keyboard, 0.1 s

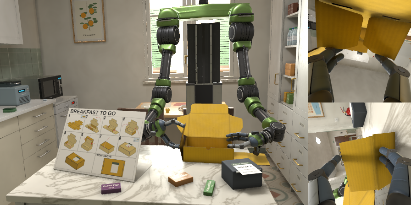R 112 405 1279, 86 24 -44, -22 97 11, 93, tips 0 -55 145, 12 54 147, -12 56 146. L 350 436 1256, -97 12 21, -20 10 -97, 76, tips 0 47 145, 12 -46 146, -12 -46 147. Base. Camera 1381, -1 18 98, 100 4 0

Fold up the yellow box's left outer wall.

R> d1 s1 x1
